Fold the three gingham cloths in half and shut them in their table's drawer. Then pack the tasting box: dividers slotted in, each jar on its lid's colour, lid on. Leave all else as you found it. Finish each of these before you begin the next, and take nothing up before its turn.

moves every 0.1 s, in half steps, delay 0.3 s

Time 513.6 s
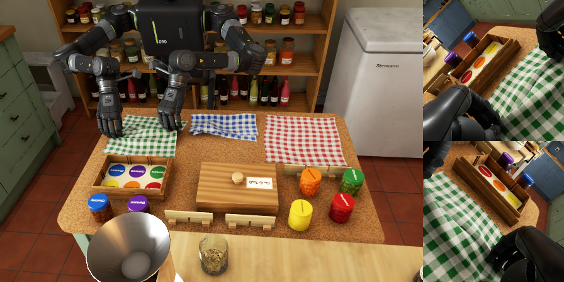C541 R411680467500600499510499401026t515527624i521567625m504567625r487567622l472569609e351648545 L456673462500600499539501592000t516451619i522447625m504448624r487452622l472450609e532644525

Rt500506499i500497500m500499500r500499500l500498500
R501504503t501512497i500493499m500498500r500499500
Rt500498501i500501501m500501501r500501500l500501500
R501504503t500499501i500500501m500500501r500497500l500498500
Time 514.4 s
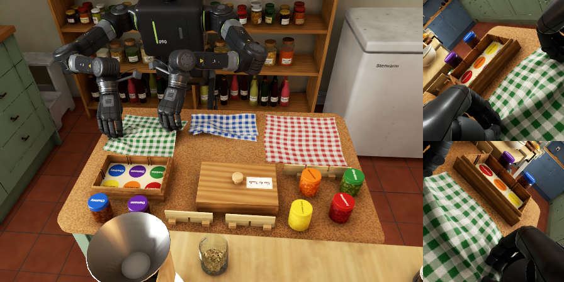C541 R411681467500600499510499401016t515533623i521564626m504563624r487562621l472564609e351648545 L456672462500600499539501592000t516451619i522447625m504448624r487452622l472450609e532644525

R502500501t500504499l500498500
R499502502t500500501r500498500l500498500
R500502500t500498500i500501500
R499504502t500498501i500501501
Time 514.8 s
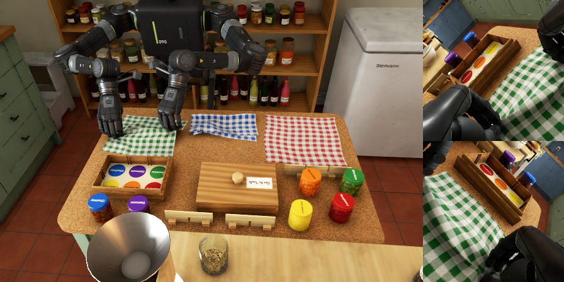C541 R411682467500600500510500401009t516537623i521559624m504562625r487559621l472561609e351648545 L456672462500600499539501592000t516451619i522447625m504448624r487452622l472450609e532644525

Rl501499500
Rt499497501
R501506503m500501501
Ri500502500r500501500l500501500
Rt499496501m500500501r500503500l500503500
Rr500504500l500505500
Rt500497501i500500501m500499501l500503500
Rt500501500r500497500l500497500
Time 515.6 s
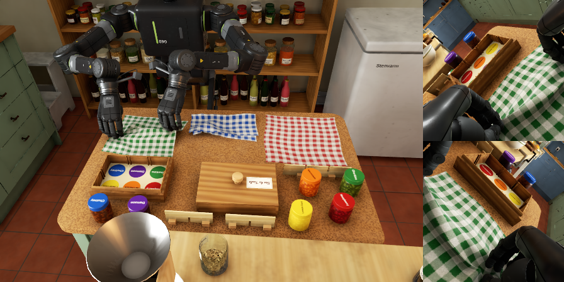C541 R411682467500600499510499401009t515537623i521559625m504562625r487558621l473559609e351648545 L456672462500600499539501592000t516451619i522447625m504448624r487452622l472450609e532644525

Rt500507498i500497499m500499499
Rt501510497i500495498m500497499r500496500l500496500
Rr500498500
R500504504t501509497i500494498m500497499
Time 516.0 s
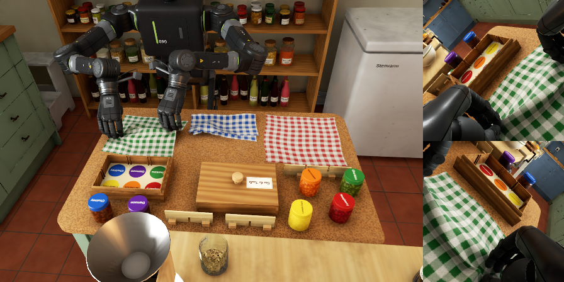C541 R411682467500600499510499401009t515536623i521559625m504561625r487559621l473561609e351648545 L456673462500600499539501592000t516451619i522447625m504448624r487452622l472450609e532644525

R500504504t501510496i500493497m501497499
Rt501511496i499491497m501497499l500499500
R500504504t500507497i499493498r500499500
R500506504
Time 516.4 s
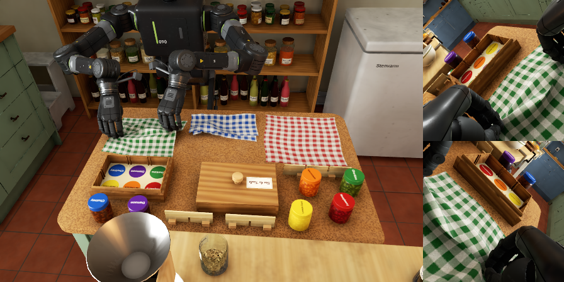C541 R411682467500600499510499401000t517546620i521557624m504558624r487556621l472558609e351649545 L456673462500600499539501592000t516451619i522447625m504448624r487452622l472450609e532644525

Rt501505498i500493498r500499500l500499500
Rt501503499i500494498r500499500
Rt501504499m500498500
Rt501505498i500493498r500499500l500499500
Rt502509496i499492497m500497499
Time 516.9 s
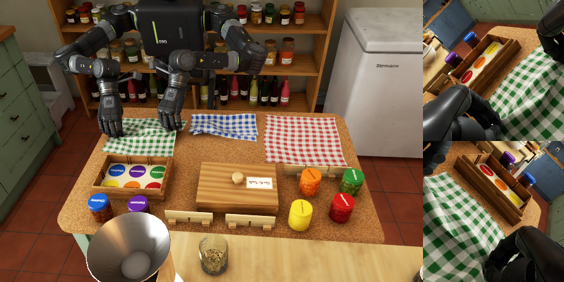C541 R411682467500600499510499401000t515548620i521556624m505557624r487555621l472557609e351649545 L457672462500600499539501592000t516451619i522447625m504448624r487452622l472450609e532644525

R500506504t502511495i499490497m500496499r500499500
Rt503514493i499488495m500495498
Rt503517492i499487495m500495498
Rt503517491i499486494m500494497r500499500l500499500
hold
Rt504517491i500485494
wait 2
Rr500499500l500499500
